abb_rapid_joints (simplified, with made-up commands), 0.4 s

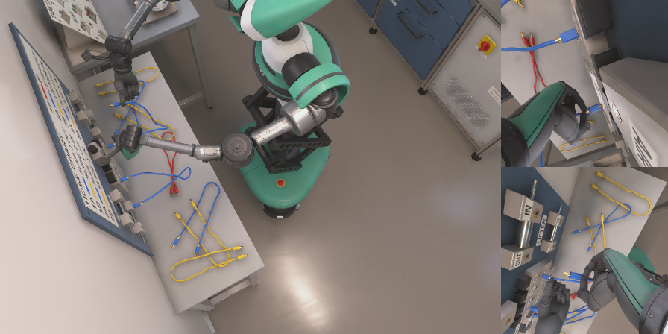R joints 94 51 -82 94 -89 75 -31, 583 -149 1041, 35 76 -54, -3 -57 -82, 0, tips 18 36 106, 19 52 108, 7 46 62, -10 43 55, -22 42 51. L joints 87 8 -81 50 -91 64 -33, 665 -80 973, 33 -85 -42, 6 -42 90, 0, tips 15 -37 107, 19 -52 109, 6 -45 62, -11 -43 56, -22 -42 51. Torso joints 269. Base. Camera 498 672 2209, -15 -33 -93, -88 48 -2
T_ROB_R: MoveAbsJ [94.3,51.3,-81.6,93.9,-89.2,75.5,-30.9], v10, fine, tool0;
T_ROB_R: g_MoveTo 0.0;
T_ROB_R: Set_thumb [18.1,36.2,105.7];
T_ROB_R: Set_index [19.0,52.4,107.6];
T_ROB_R: Set_middle [6.5,45.6,62.0];
T_ROB_R: Set_ring [-9.8,42.9,55.3];
T_ROB_R: Set_little [-21.8,41.7,50.6];
T_ROB_L: MoveAbsJ [87.4,7.9,-81.3,50.1,-90.6,63.8,-33.4], v10, fine, tool0;
T_ROB_L: g_MoveTo 0.0;
T_ROB_L: Set_thumb [15.0,-37.5,106.8];
T_ROB_L: Set_index [18.9,-52.0,109.2];
T_ROB_L: Set_middle [6.4,-45.4,62.3];
T_ROB_L: Set_ring [-10.6,-43.2,55.9];
T_ROB_L: Set_little [-22.2,-42.1,50.9];
Set_torso [268.6];
Set_base [0.0,0.0,0.0];

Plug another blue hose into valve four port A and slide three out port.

T_ROB_R: MoveAbsJ [94.2,50.8,-81.6,93.1,-89.2,75.5,-31.2], v10, fine, tool0;
T_ROB_R: Set_thumb [19.3,47.4,99.8];
T_ROB_R: Set_index [21.3,42.3,101.4];
T_ROB_R: Set_middle [6.5,45.7,62.2];
T_ROB_R: Set_ring [-10.1,43.3,55.7];
T_ROB_R: Set_little [-22.1,41.6,51.0];
T_ROB_L: MoveAbsJ [87.8,4.2,-80.3,41.9,-89.4,64.3,-38.0], v100, fine, tool0;
T_ROB_L: Set_thumb [21.3,-60.4,89.9];
T_ROB_L: Set_index [24.9,-29.9,90.0];
T_ROB_L: Set_middle [6.4,-45.4,62.5];
T_ROB_L: Set_ring [-10.7,-43.3,55.9];
T_ROB_L: Set_little [-21.8,-42.1,51.0];
Set_base [-0.1,0.1,0.0];
